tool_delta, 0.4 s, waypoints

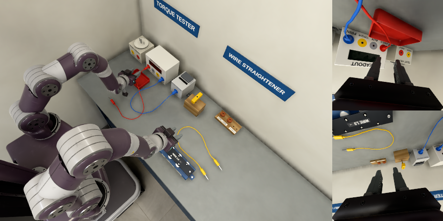R 67 779 299, 55 67 50, -67 0 74, 32. L -162 892 739, 38 43 82, -91 0 42, 38. Base. Camera 996, 2 88 47, 100 -3 0

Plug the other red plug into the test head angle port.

R500500500500500500500 L530501435458520475500 B500500500
